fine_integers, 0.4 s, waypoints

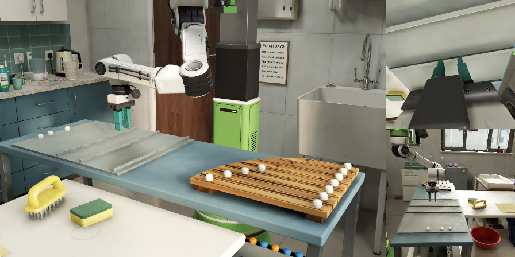R 582 -130 78, 0 0 -100, -100 1 0, 33. Base. Camera 1669 876 470, -81 -52 -27, -54 84 0
58169,-13004,7753,-22134,22286,90,3294,0,0,0

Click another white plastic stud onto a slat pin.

57386,-28195,7775,-22136,22295,35,3294,-9,-5,-1
